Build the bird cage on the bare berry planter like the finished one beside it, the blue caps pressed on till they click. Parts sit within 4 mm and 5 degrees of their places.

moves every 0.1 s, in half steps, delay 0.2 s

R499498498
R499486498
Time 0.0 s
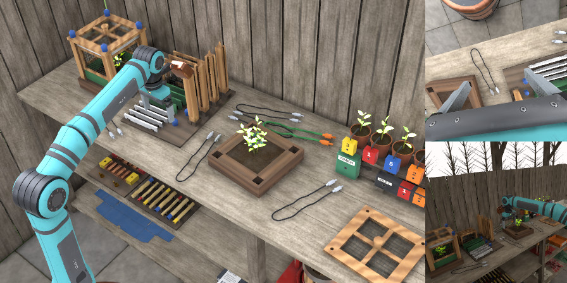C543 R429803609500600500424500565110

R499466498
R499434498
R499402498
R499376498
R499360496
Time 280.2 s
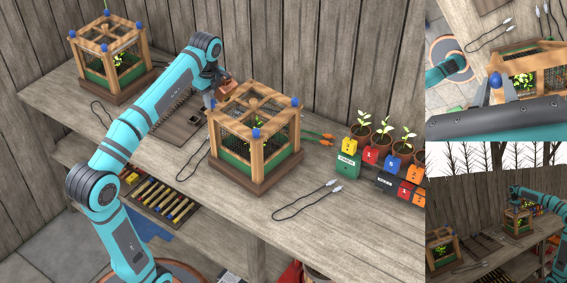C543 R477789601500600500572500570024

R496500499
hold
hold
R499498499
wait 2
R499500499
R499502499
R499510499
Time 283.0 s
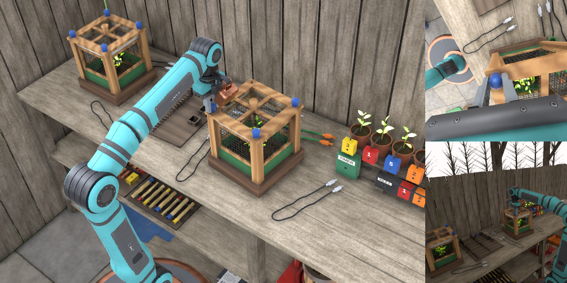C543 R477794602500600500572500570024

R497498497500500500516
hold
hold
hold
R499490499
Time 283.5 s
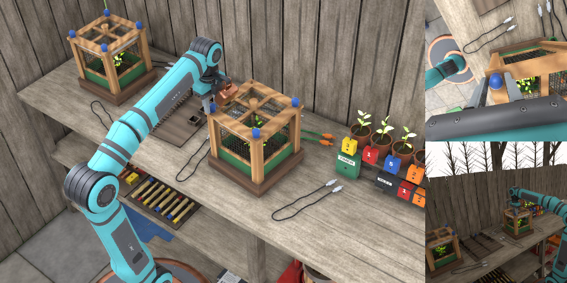C543 R477794602500600500572500570040

R499474499
R499450501
R499416507
R499406527
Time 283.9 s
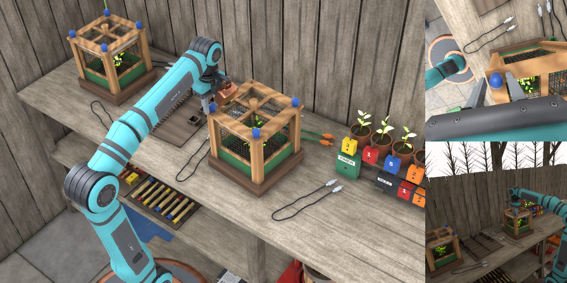C543 R476792602500600500572500570040

R497430567
R496472605
R494514630
R494540639
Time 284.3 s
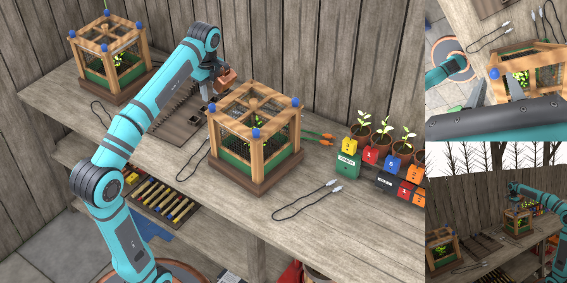C543 R476780607500600500572500570040

R495556637
R495562634
R495568632
R496572630
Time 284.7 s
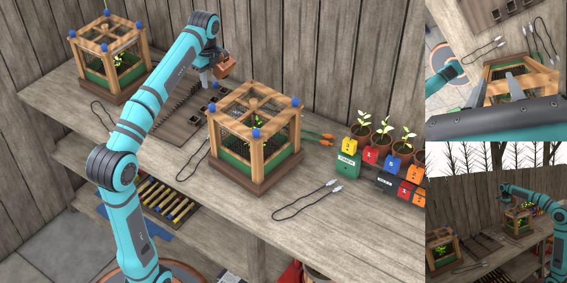C543 R476784626500600499572500570040

R496574627
R496576627
R496578625
R498582623
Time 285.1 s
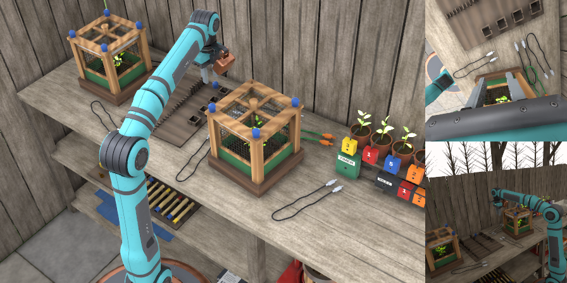C543 R475797650500600499572501570040

R499584622
R499584622
R498584620
R499586619
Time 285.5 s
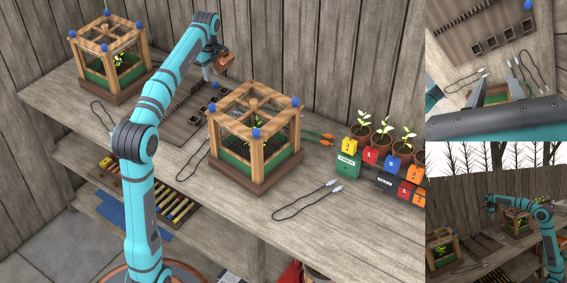C543 R475811670500600499572500570040

R499586619
R499586619
R500584620
R499582619
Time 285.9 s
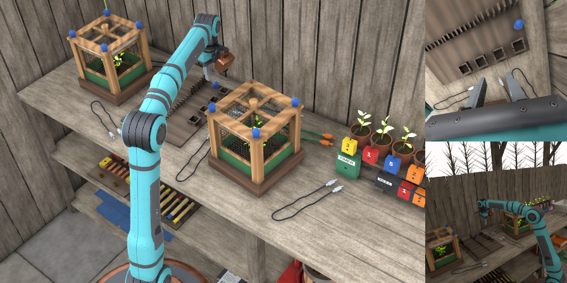C543 R475825689500600499572500570040

R499578616
R499570602
R498556579
R499540552
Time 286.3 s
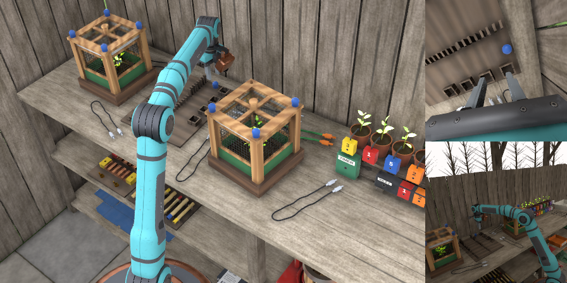C543 R475838709500600499572501570040

R499522527
hold
hold
hold
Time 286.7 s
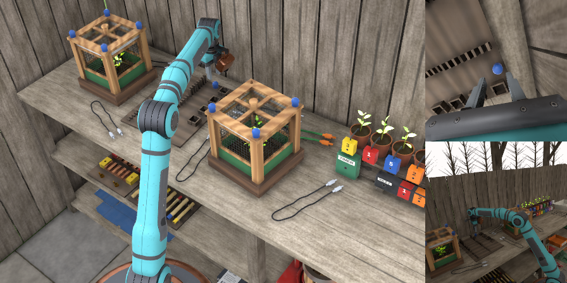C543 R475845718500600499572500570040

hold
hold
hold
R501496496
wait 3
R501512499
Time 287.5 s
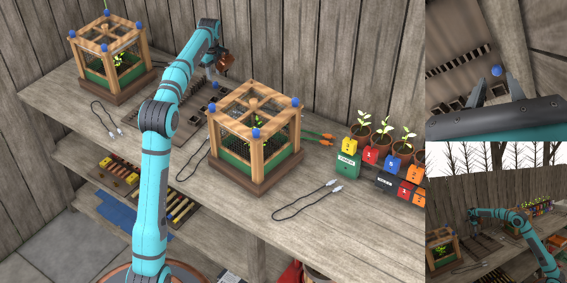C543 R475845718500600500572500570040

R503530500
R503552500
R501562499
R500560497
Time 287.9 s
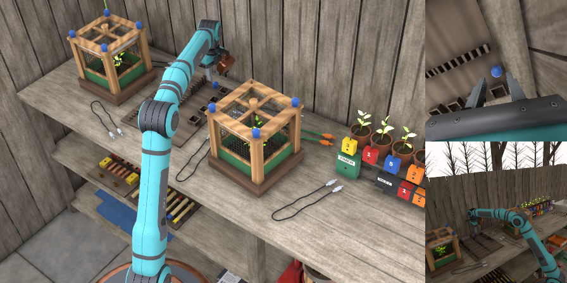C543 R475849718500600500572500570040

R500548497
R500530497
hold
hold
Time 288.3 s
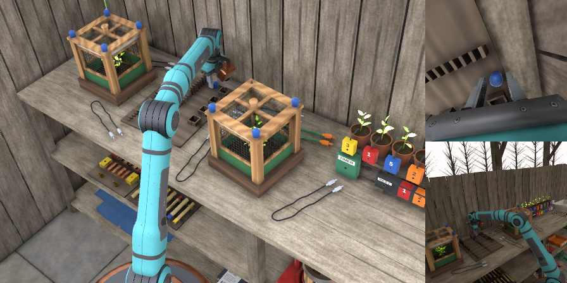C543 R475858718500600500572500570040

hold
hold
R500496497500500500469
hold
hold
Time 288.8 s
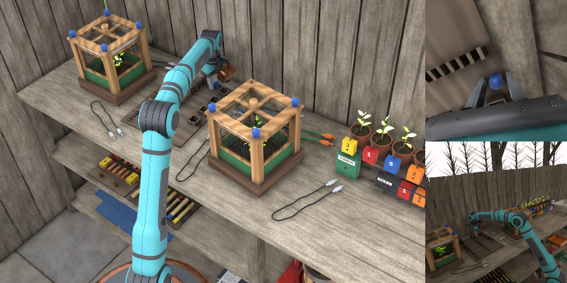C543 R475859718500600500572500570039

hold
R500486497
R500468497
R501436493
R505404486
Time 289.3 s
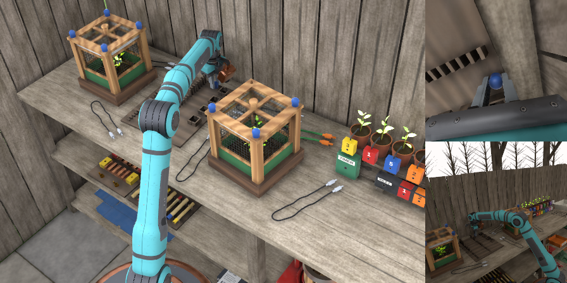C543 R475858718500600500572500570024

R511380472
R519370454
R527372435
R534378419
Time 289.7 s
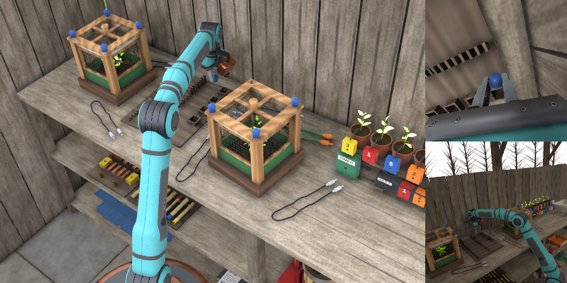C543 R476844716500600500572500570024

R541388406
R545398396
R548406390
R551410385
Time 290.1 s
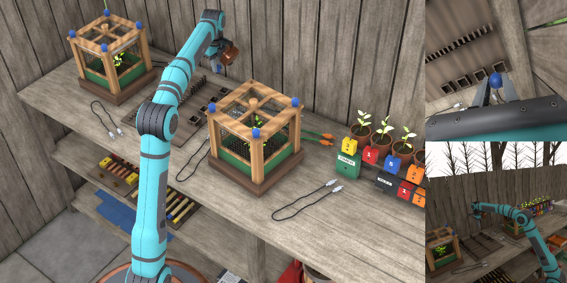C543 R482825703500600500572500570024

R550412385
R553414385
R555414386
R558414389
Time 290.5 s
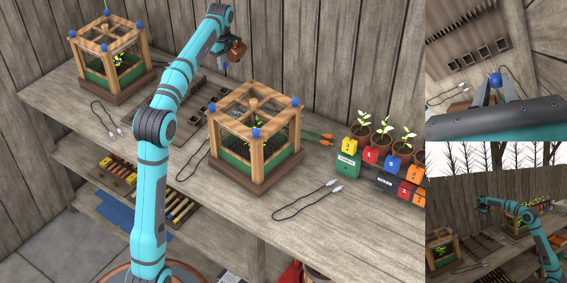C543 R489811686500600500572500570024

R559416385
R558422383
R556426379
R555432375
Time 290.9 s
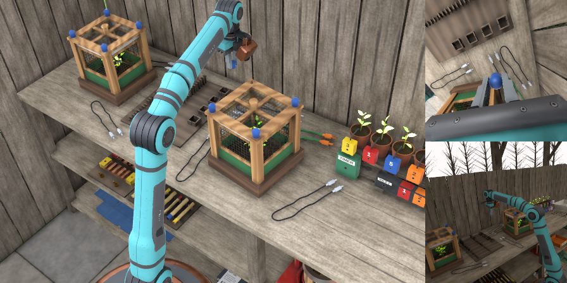C543 R499798668500600500572500570024

R550442373
R549458375
R539480393
R527506423
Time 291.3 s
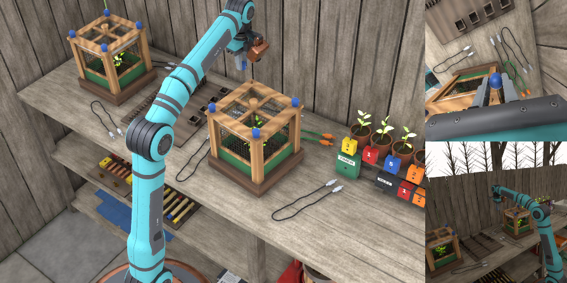C543 R507788649500600500572500570024

R515518456
R505518480
hold
hold
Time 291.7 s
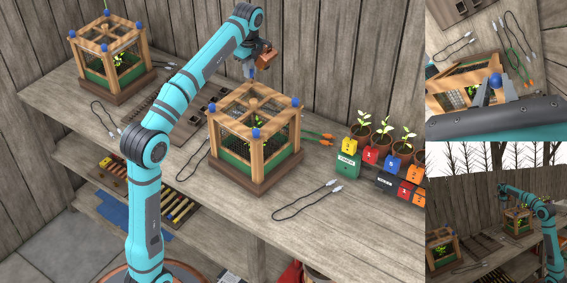C543 R512788637500600500572500570024

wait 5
R497498500
hold
hold
hold
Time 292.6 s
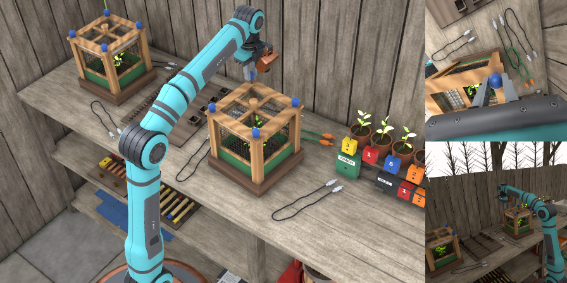C543 R512789637500600500572500570024

hold
R500500497
R500502497
R499510496
R499516496
R497522497
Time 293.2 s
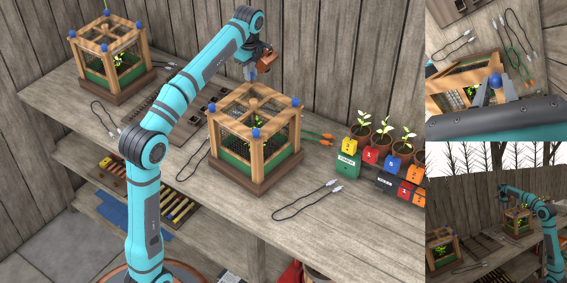C543 R512790637500600500572500570024

R499524499
R499522499
R499520499
R499520499
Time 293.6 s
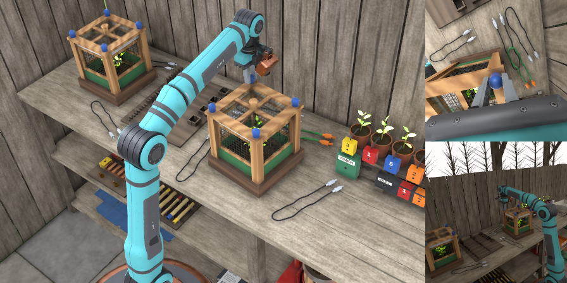C543 R512794637500600500572500570024

R500526500
hold
hold
R500514500
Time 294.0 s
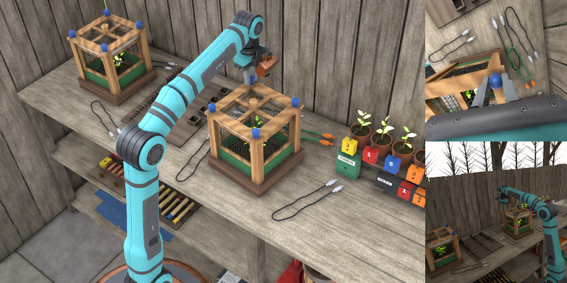C543 R512794637501600500572499570024

R500504500
R500502500
hold
hold
hold
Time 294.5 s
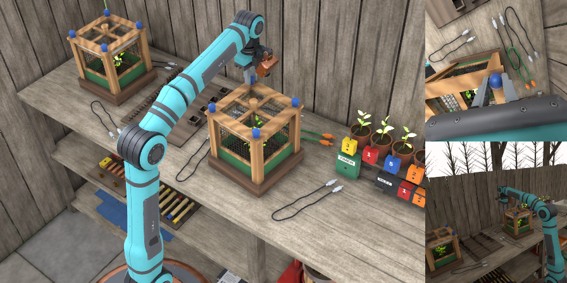C543 R512794637500600500572500570024

R499498499
hold
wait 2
R497498497500500500536
hold
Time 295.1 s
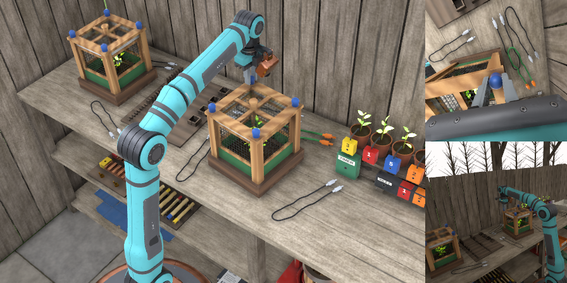C543 R512794637500600500572500570024

hold
hold
R499496499
R499482499
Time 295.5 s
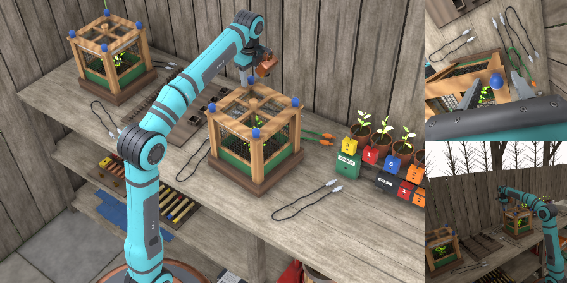C543 R512794637500600500572500570060

R500462497
R493434482
R481410459
R464404428
R450410402
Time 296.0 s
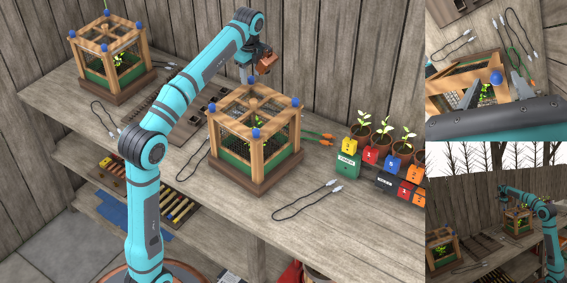C543 R512788636500600499572500570060

R442426382
R436436371
R434446367
R434450367
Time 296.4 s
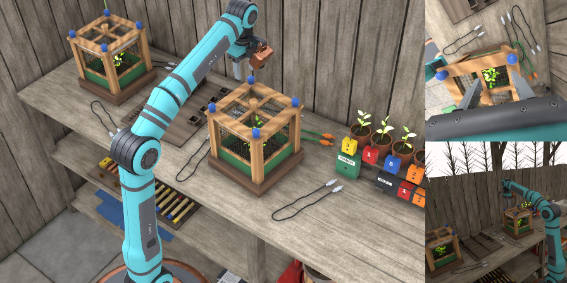C543 R504775621500600500572500570060

R434452369500500500500
R439454377
R446462395
R459470419
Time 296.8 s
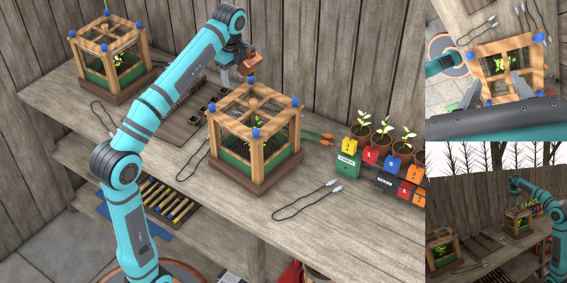C543 R494767600500600500572500570060

R474482450
hold
hold
hold
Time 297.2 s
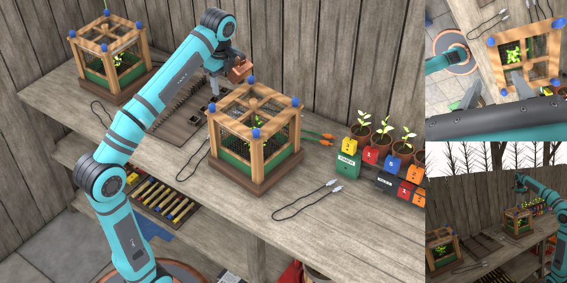C543 R488763588500600500572500570060

hold
hold
hold
hold
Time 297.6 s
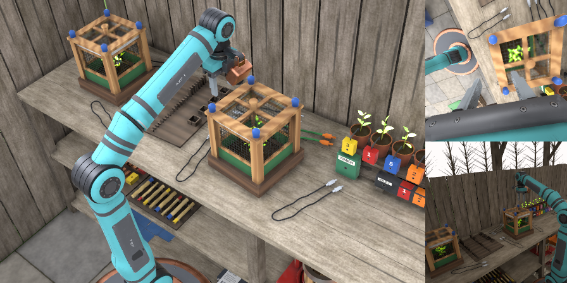C543 R488762587500600500572500570060

hold
hold
hold
hold
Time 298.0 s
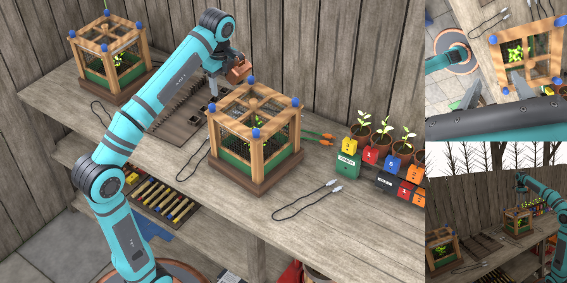C543 R488762587500600500572500570060

done
